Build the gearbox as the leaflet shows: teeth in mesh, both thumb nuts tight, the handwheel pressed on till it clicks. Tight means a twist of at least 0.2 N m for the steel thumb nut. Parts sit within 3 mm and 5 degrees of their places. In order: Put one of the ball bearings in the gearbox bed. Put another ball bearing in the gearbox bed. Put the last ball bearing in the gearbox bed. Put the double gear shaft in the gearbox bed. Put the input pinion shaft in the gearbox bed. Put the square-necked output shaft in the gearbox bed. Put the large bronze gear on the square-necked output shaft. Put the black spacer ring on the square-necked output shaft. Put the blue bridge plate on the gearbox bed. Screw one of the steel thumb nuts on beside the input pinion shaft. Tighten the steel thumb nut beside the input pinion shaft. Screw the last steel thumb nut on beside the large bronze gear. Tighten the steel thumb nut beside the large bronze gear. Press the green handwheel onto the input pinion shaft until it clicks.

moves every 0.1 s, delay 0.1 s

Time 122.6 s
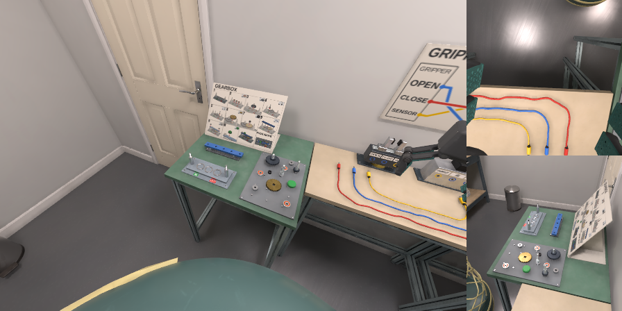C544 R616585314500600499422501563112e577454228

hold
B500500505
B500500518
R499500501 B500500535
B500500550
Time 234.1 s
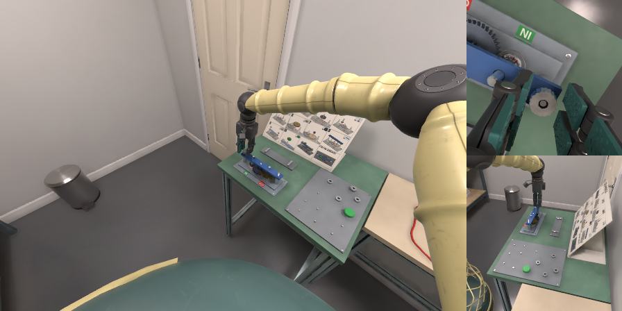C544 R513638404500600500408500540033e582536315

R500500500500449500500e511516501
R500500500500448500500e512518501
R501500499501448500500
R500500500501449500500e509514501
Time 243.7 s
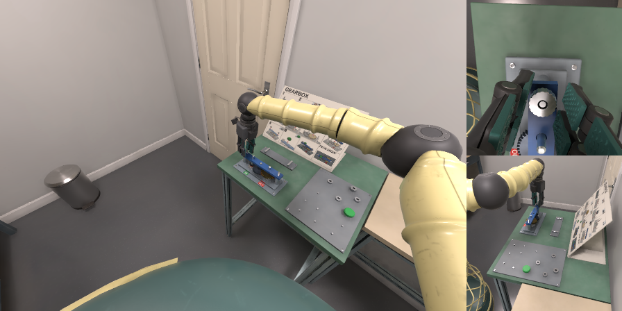C544 R512638404500600500592500539023e594562317

R501500500500548500500e499495500
R501500500500551500500
R500500500500552500500e498494500
R500500500499552500500
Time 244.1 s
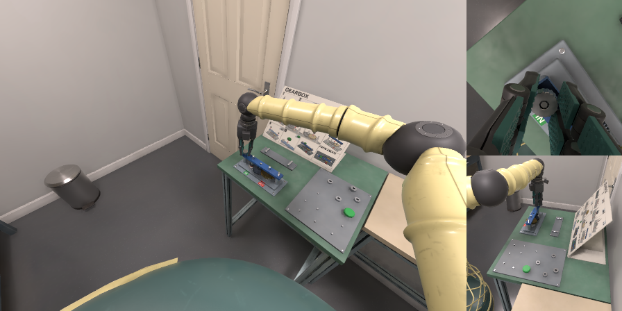C544 R513638404500600500594500466022e594560317

R500500500500551501500e498492500
R500500500500551500500
R501500500500552500500e497491500
R500500500500552500500
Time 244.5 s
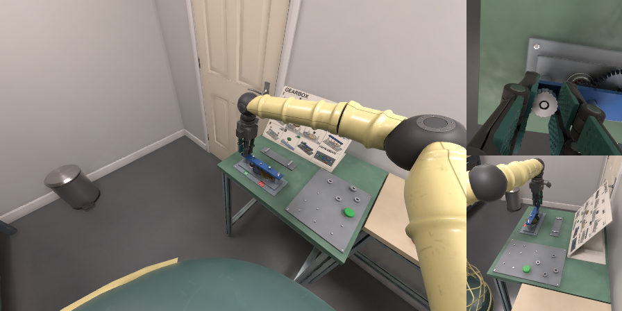C544 R513638404500600500543500410022e592556317

R500500500500552501500e498491499
R500500500500552501500
R500500500499552500500e494489500
R500500500499551500500e495491500
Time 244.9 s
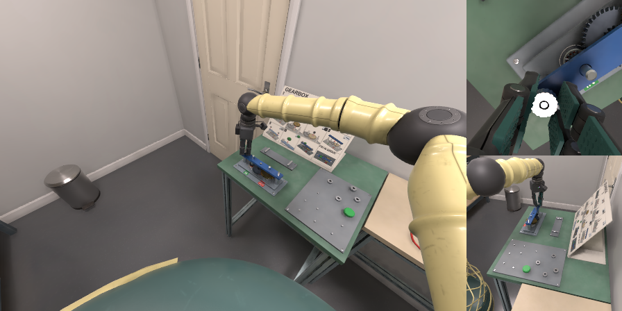C544 R513638404500600500467500406022e590551316

R500500500500551500500
R500500500500552501500e494486499
R500500500499552501500e494488499
R500500500499552500500e493488499
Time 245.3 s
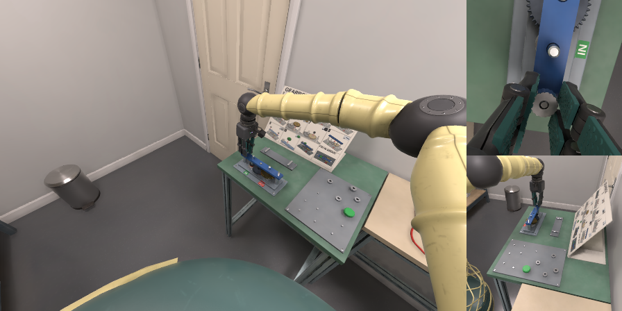C544 R513638404500600500410500456022e588545316

R500500500500552501500
R500500500500551501500e491485499
R500500500499551500500e490487499
R500500500499552500500
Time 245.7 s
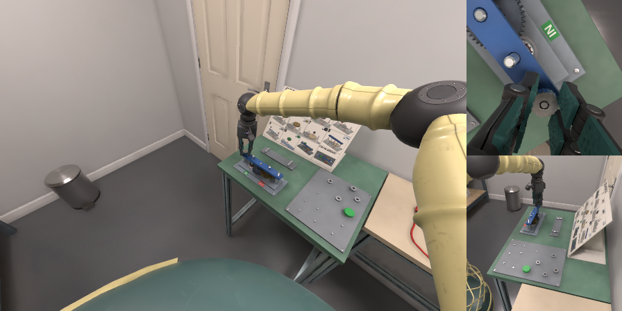C544 R513638404500600500405500531022e584539316

R500500500500552501500e489483498
R500500500500552500500
R500500500500552500500e486484498
R499500500500551500500
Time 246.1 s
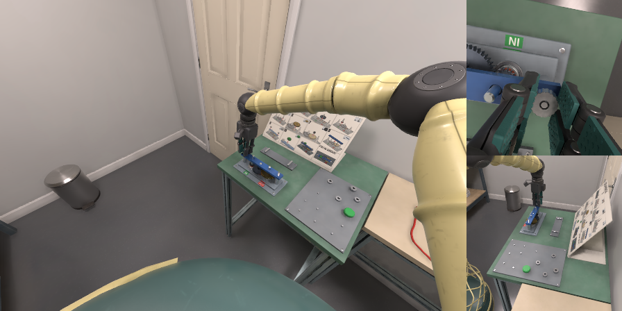C544 R513638404500600500455500589022e578532315

R499500500500551500500e483483498
R499500500500552500500
R499500500500548500500e482485498
R499500500500530500500
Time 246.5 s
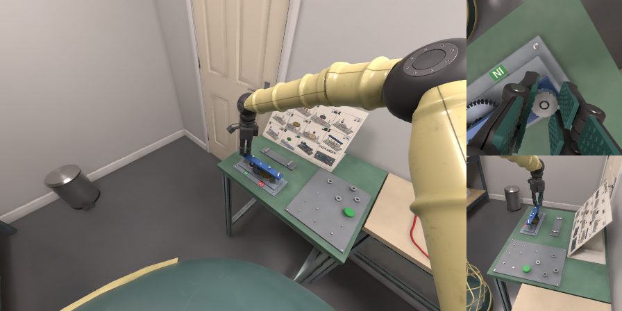C544 R513639404500600500528500596022e571524314

hold
hold
R499500500500500500500
hold
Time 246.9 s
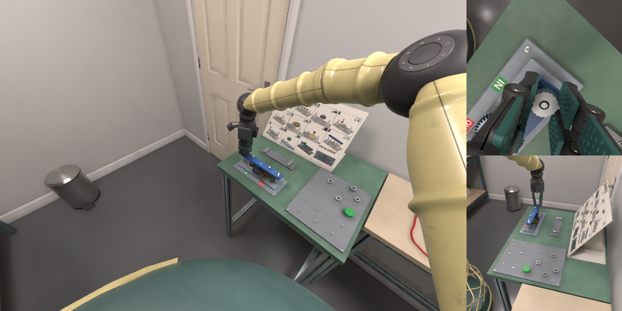C544 R513639404501600500537500593022e569523314

hold
R499500500500486500514
R499500500500471500511
R500500500500459500500e517515503
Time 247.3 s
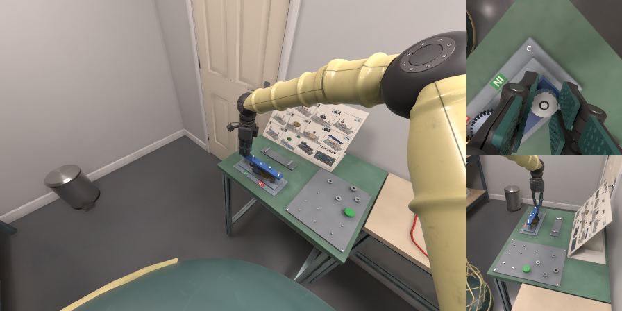C544 R513639404500600500518500598036e571525314

R501499501500452500500
R501500500500449500500e518519503
R500500500500448500500e518519502
R499500500500448499500e516520502
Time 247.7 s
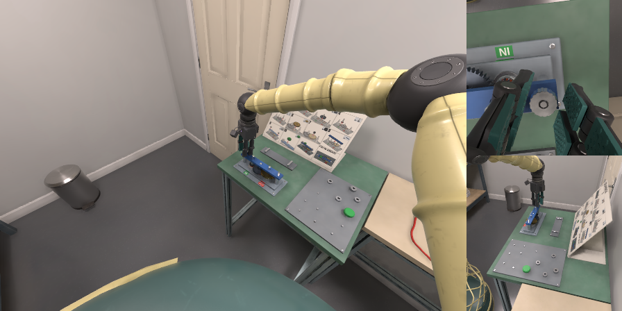C544 R513639404500600500446500584033e579533315

R500500500501449499500
R501500500500449500500e513516501
R500500500500448500500
R500501500500448500500e511517501
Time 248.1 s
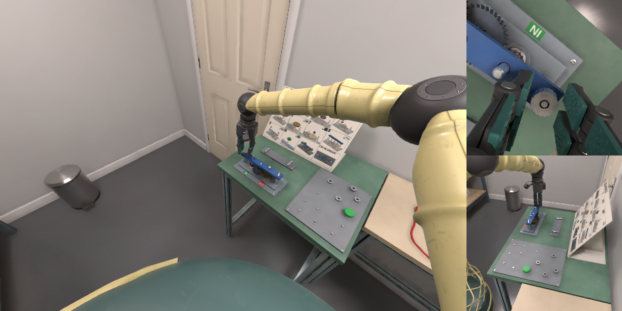C544 R513639404500600500402500522033e584540316

R500500499500449499500
R500500500501449500500e509515501
R500499500501448500500e509517502
R500500500500448499500
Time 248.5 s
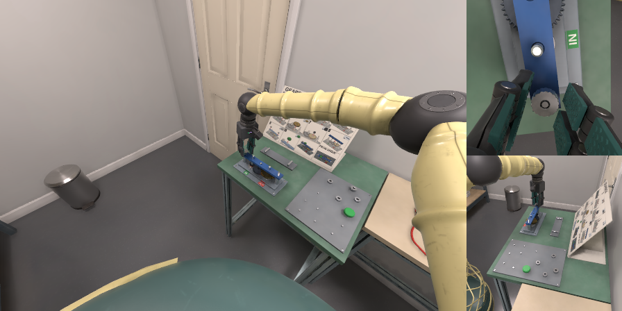C544 R513638404500600500415500447033e589547316

R500500500500449499500e506514501
R499501499500449500500
R500501499500448500500e506512500
R501500500501448500500e505512501
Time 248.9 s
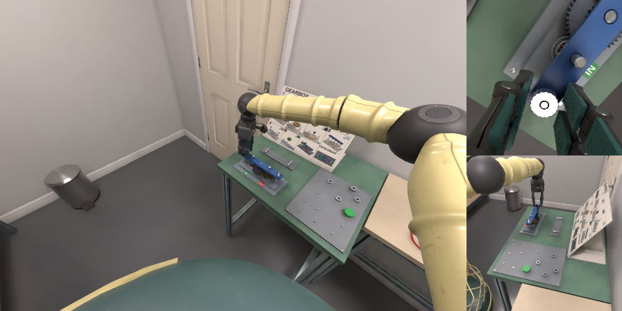C544 R513639404500600500477500403033e591552316

R500500500501448500500
R499499500500449499500e503510500
R499500500500449499500
R500501500500448500500e503512501
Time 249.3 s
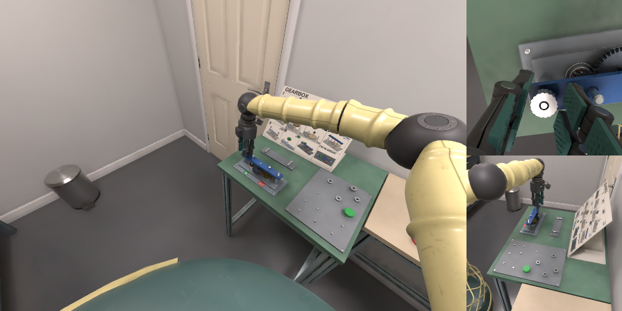C544 R513638404500600500551500414033e592556317

R500500500501448500500
R500500500501449500500e503508500
R500499499500449499500e503510500
R500500500500448499500
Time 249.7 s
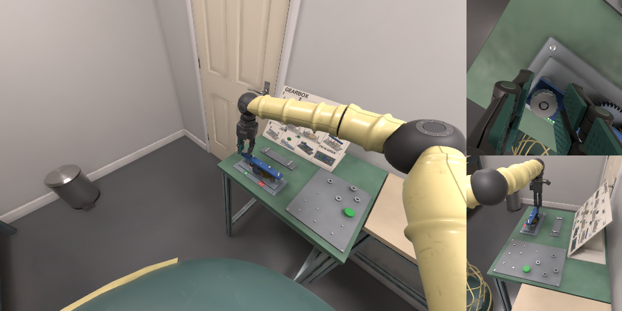C544 R513638404500600500597500475033e594561317

R500500500500448500500e502507500
R500500500500448500500e502509500
R500500500500452500500
R500500500500470500500e501504500
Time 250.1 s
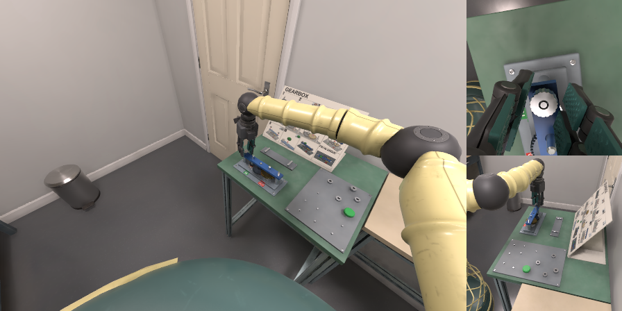C544 R513638404500600500587500549033e594563317

hold
hold
hold
R500500500500513500467
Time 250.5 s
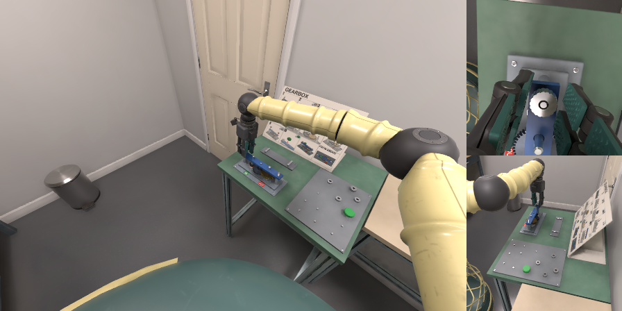C544 R513639404500600500583500556033e594564317

R500500500500528500500e499496500
R500499500500540500500e499496500
R501500500500548500500
R501500500500552500500e498491500
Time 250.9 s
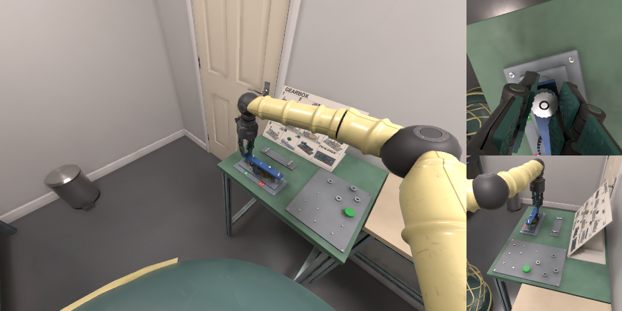C544 R512639404500600500600500505022e594561317

R501500500500552500500e499495500
R501500500500552500500
R500500500500552500500e497491500
R500500500500552500500
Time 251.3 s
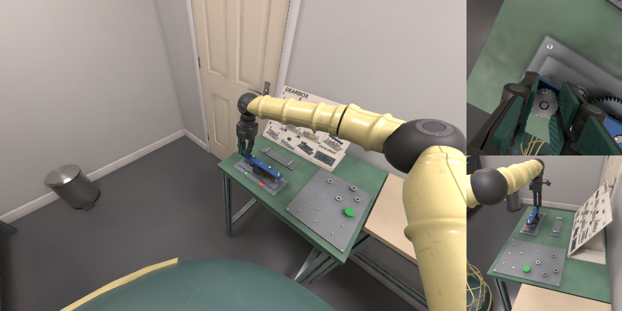C544 R513639404500600500574500433022e593558317

R500499500500551500500e497492500
R500499500500551500500
R501499500500552501500e497490500
R500499500500552501500e498491499
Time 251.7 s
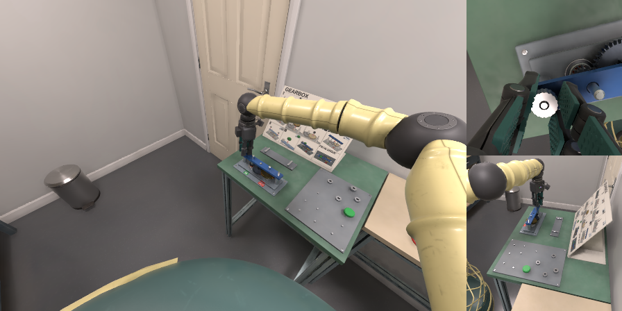C544 R513639404500600500506500400022e592554316

R500499500500552500500
R500499500500552500500e494488500
R500499500499551500500
R500499500499551500500e493488500
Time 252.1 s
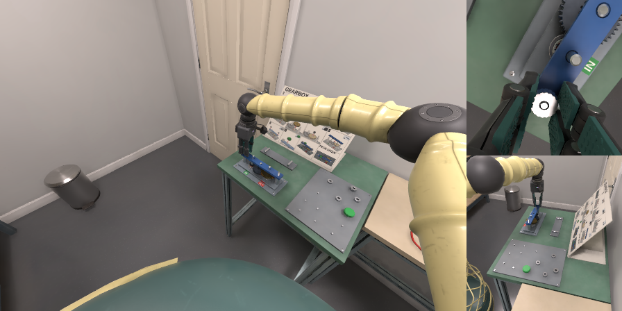C544 R513639404500600500434500425022e590549316

R500499500500552500500
R500499500500552501500e493485499
R500499500500552501500e493488500
R500499500500552500500
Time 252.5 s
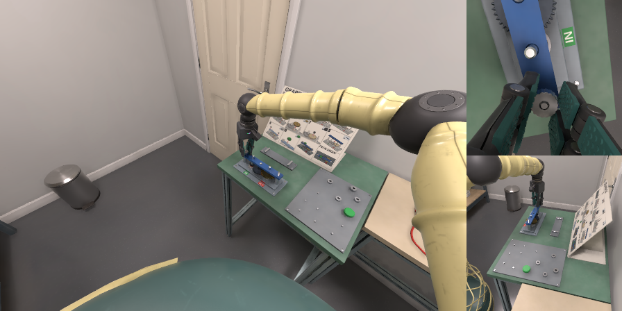C544 R513639404500600500400500493022e587543316

R500499500499552501500e490485499
R500499500499551501500e491487499
R500499500500551500500e489486499
R500499500500552500500
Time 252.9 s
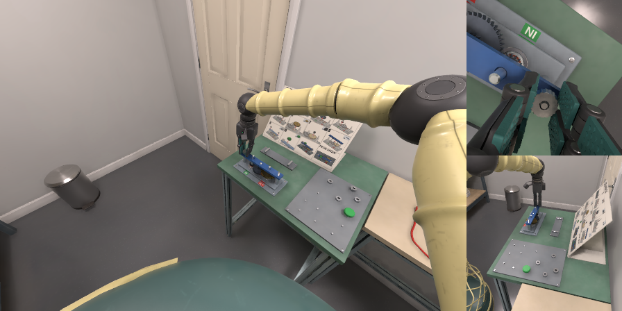C544 R513639404500600500424500565022e582537315

R499499500500552500500e486483498
R499500500500551500500
R499500500500551500500e484483498
R499500500500552500500
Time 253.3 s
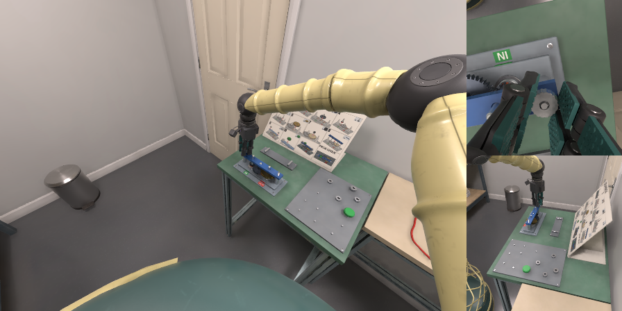C544 R513639404500600500491500600022e575529315

R499500500500548500500e482483497
R499500500500530500500
R499499500500511500500
hold
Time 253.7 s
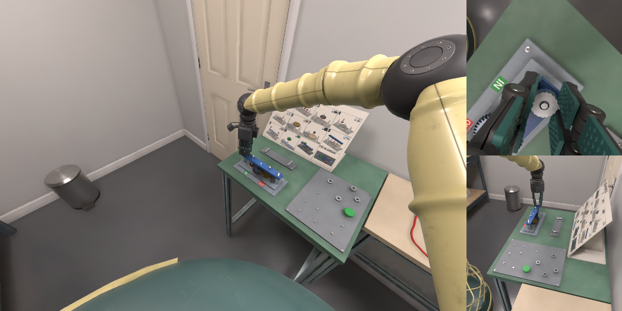C544 R513639404500600500537500593022e570525314

hold
R500500500500500500500
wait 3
R499500500500485500515
R499499500500470500511e512511502
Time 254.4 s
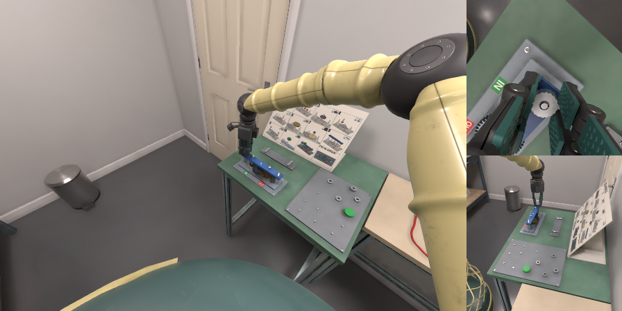C544 R513639404500600500535500594022e571525314

R500500500500459500500
R501500500500452500500e517516502
R500500500500449500500e518518502
R500500500500449499500e517519502
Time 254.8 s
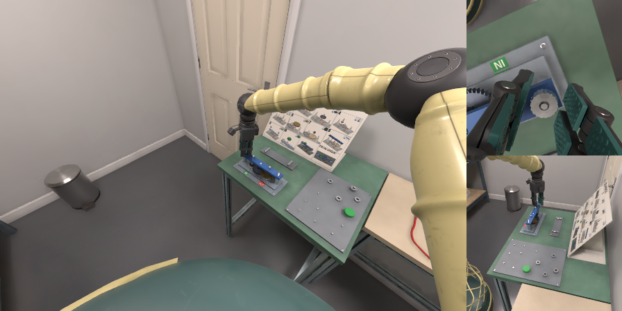C544 R513639404500600500472500596033e578532315

R500500500501448499500
R500500500501448500500e514516501
R500500500500448500500
R500500500500448499500e511518502
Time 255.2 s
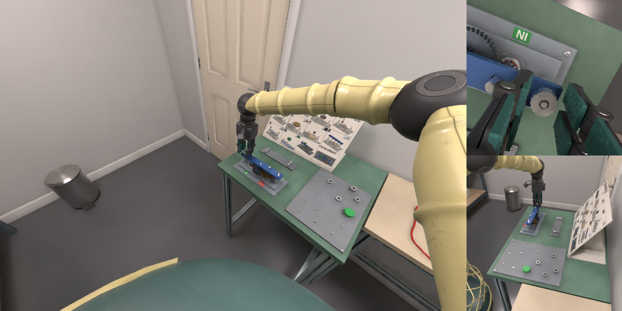C544 R513639404500600500413500549033e584539316

R500500500500449499500
R500501500500449500500e509516501
R500500500500448500500e509516501
R500500500500448500500
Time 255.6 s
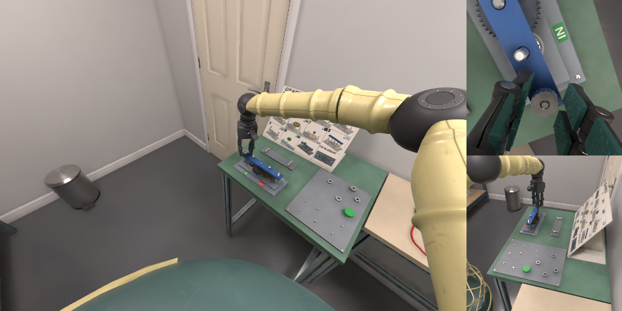C544 R513639404500600500404500473033e588546316

R500500500500448499500e506514501
R499500500501448499500
R500500499501449500500e506513501
R501499500500449500500
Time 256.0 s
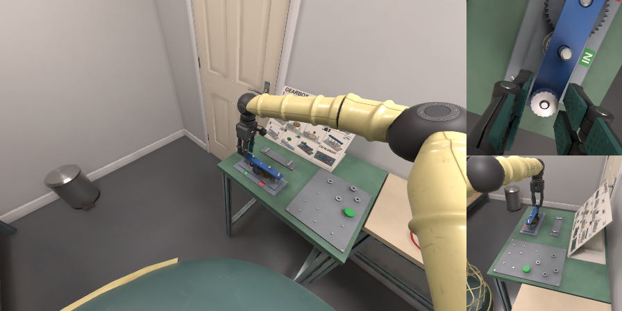C544 R513639404500600500451500413033e591551316

R500501500500448500500e505512500
R499500500500448500500e504513501
R500500499500448499500e504511500
R500500499501448499500
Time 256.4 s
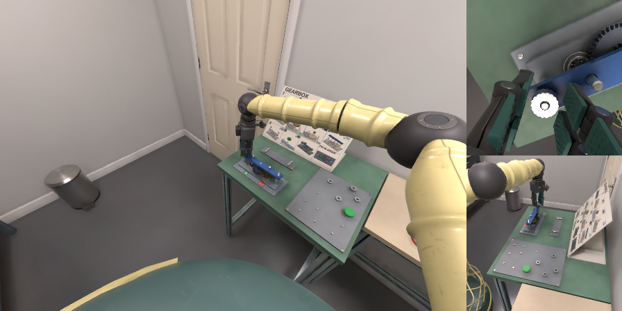C544 R513639404500600500526500403033e592557317

R499500500501448500500e503508500
R500500500500448500500e504512500
R500501500500448500500
R500500500500452500500e502508500
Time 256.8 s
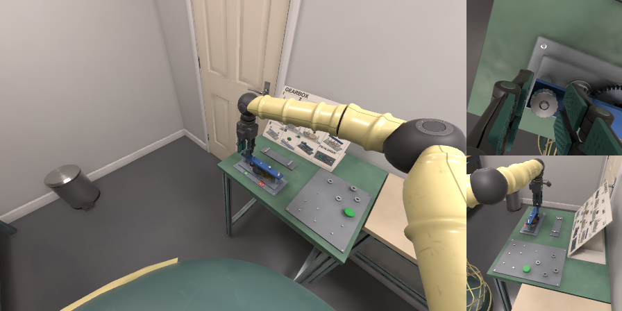C544 R513639404500600500587500450033e594560317

R500499500501470499500
hold
R500500500500499500500
hold
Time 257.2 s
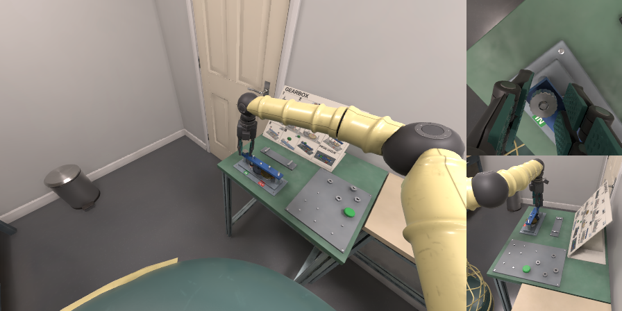C544 R513639404500600500599500484033e594561317

R500500500500502500467
R500499500500513500500
R500499499500527500500e500498500
R500499500500539500500
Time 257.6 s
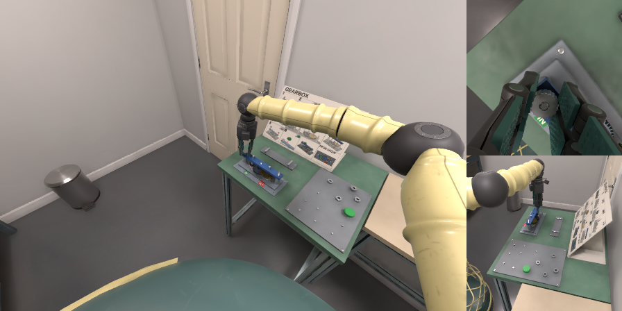C544 R513639404500600500596500471023e594560317

R500499500500547501500e498492500
R500499500500550501500e498492500
R500499500499551500500e497493500
R500499500499551500500
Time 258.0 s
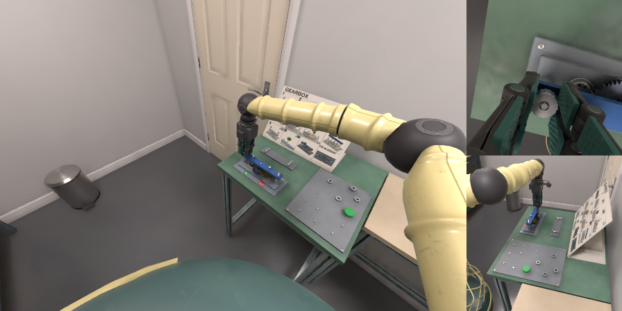C544 R513639404500600500555500416022e593557317

R500499500500552500500e496489500
R500499500500553500500
R500499500500553500500e496488499
R500499500500553500500
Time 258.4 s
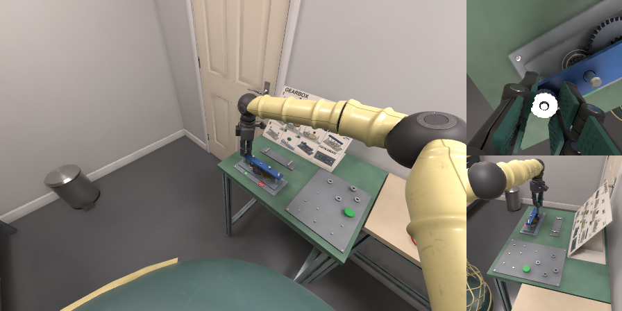C544 R513639404500600500479500402022e591553317

R500499500500553500500e495490500
R500499500500553500500
R500499500500553501500e494488500
R500499500500553501500
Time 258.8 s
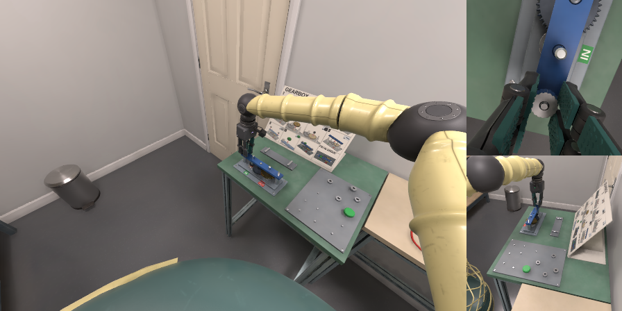C544 R512639404500600500416500446022e589547316

R500499500500553501500e493486499
R500499500499553501500
R500499500499553501500e490486500
R500499500500551500500
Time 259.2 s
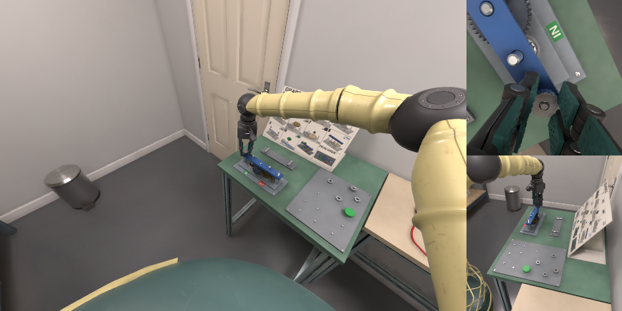C544 R513639404500600500403500523022e585540316

R500499500500544500500e491487499
R500499500500536500500
R500499500500528500500
R500499500500521500500e496494499
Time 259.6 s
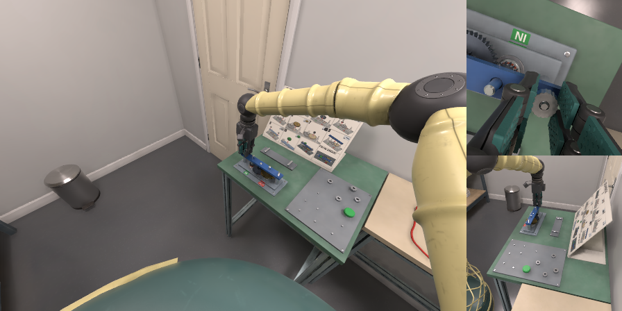C544 R513639404500600500433500574022e581535315

R500499500500512500500
hold
hold
hold
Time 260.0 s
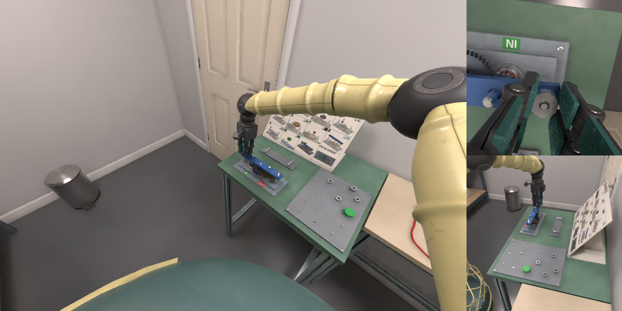C544 R513639404500600500444500583022e581535315

hold
R500499500500502500516
hold
hold
hold
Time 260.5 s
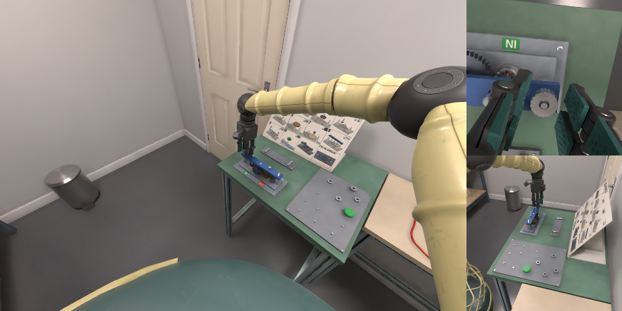C544 R513639404500600500445500583038e580535315

R500497500
R499490500
R502480499
R506470497500499500500e509485491
